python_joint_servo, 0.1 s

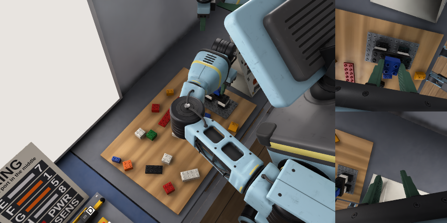R joints 122 31 -77 56 83 -101 -8, 662 -300 935, 0 0 -100, 53 -85 0, 41. L joints 118 -7 -93 77 -92 87 -7, 463 -117 831, -1 0 -100, -100 2 1, 31. Torso joints 346. Base. Camera 153 535 1741, 37 -41 -83, -79 -61 -6
right.servo_j([2.125, 0.537, -1.341, 0.975, 1.443, -1.770, -0.135])
right.gripper.move(0.041)
left.servo_j([2.065, -0.116, -1.627, 1.344, -1.604, 1.512, -0.125])
left.gripper.move(0.031)
torso.move(0.346)
base.move(0.000, 0.000, 0.000)

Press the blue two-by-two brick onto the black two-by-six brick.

left.servo_j([2.059, -0.120, -1.633, 1.339, -1.608, 1.506, -0.125])
left.gripper.move(0.000)
